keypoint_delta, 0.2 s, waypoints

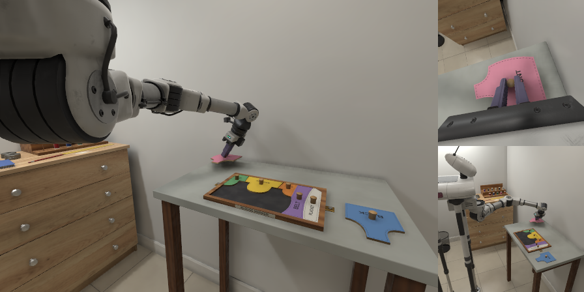R 27 225 882, -43 85 29, 56 0 83, 16. Base. Camera 282, 0 21 98, 100 1 0

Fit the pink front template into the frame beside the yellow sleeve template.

R500484485515500525500500496 B500500500
